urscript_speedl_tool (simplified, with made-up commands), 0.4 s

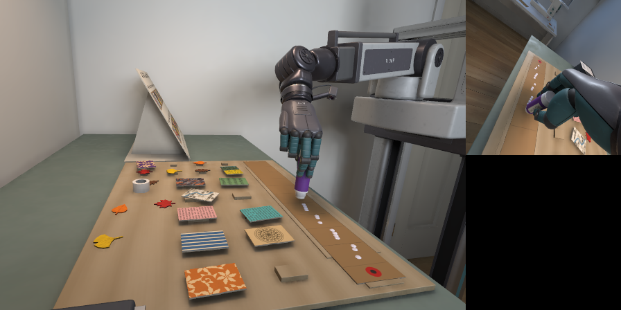R 149 158 515, 1 100 0, -1 0 -100, 19, tips 15 27 122, 23 62 123, 6 60 122, -8 28 64, -17 31 57. Base. Camera 1100, 1 26 97, 100 -5 0

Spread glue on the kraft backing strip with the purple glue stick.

speedl(in_tool([-0.021, -0.071, 0.016, 0.00, 0.00, 0.00]), a=5)
rq_move(245)
set_thumb([0.000, 0.004, -0.002])
set_index([0.000, 0.000, 0.000])
set_middle([0.000, 0.000, 0.000])
set_ring([0.000, 0.000, 0.000])
set_little([0.000, 0.000, 0.000])
set_base([0.000, 0.000, 0.000])
